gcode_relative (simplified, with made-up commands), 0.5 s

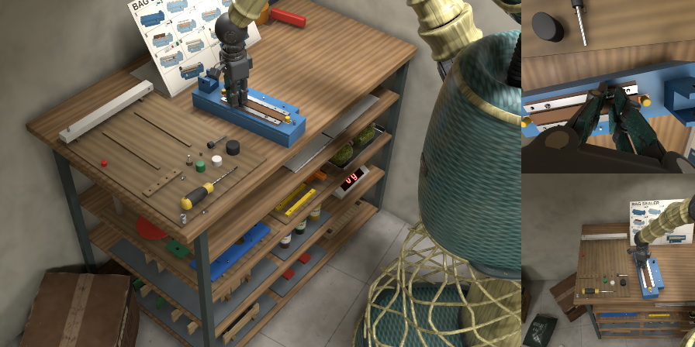R 643 -396 82, -4 -2 -100, 45 -90 0, 15. Base. Camera 601 1130 1276, -1 -71 -70, -100 1 0

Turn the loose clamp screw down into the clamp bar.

G91 G1 X2.4 Y-2.4 Z0.2 A-0.1 B0.0 C24.2 S14.7
